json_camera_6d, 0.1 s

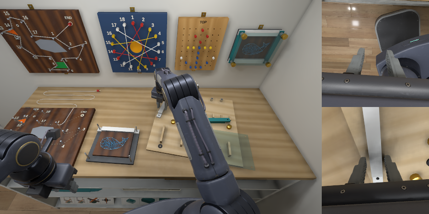R 8 -1 907, 0 68 73, 93 27 -25, 34. L -271 229 444, 0 68 73, 100 4 -4, 40. Base. Head -16 47. Camera 703, 0 -68 -73
{"right": {"position": [0.008, -0.001, 0.907], "rotation": [0.369, -0.682, 0.632, 0.930, 0.272, -0.248], "gripper": 0.034}, "left": {"position": [-0.271, 0.229, 0.444], "rotation": [0.059, -0.731, 0.680, 0.998, 0.044, -0.039], "gripper": 0.040}, "base": [0.000, 0.000, 0.000], "head": [-0.287, 0.822]}

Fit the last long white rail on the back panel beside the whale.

{"right": {"position": [0.008, 0.002, 0.910], "rotation": [0.368, -0.682, 0.631, 0.930, 0.273, -0.248], "gripper": 0.034}, "left": {"position": [-0.271, 0.229, 0.444], "rotation": [0.059, -0.730, 0.681, 0.998, 0.044, -0.039], "gripper": 0.040}, "base": [0.000, 0.000, 0.000], "head": [-0.287, 0.822]}
